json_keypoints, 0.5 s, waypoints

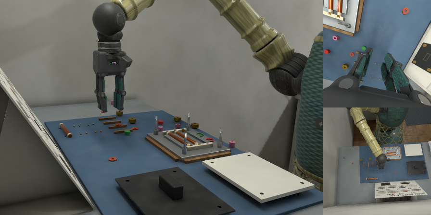R 757 -326 112, -1 0 -100, 99 -13 -1, 34. Base. Camera 1186 524 342, -56 -79 -24, -82 57 3
{"arm": {"points": [758.6, -326.7, 232.1, 730.2, -322.7, 112.4, 784.2, -329.7, 111.7]}, "base": [0.0, 0.0, 0.000]}

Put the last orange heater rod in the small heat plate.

{"arm": {"points": [854.4, -442.2, 230.8, 826.5, -438.9, 111.0, 880.4, -446.0, 110.6]}}
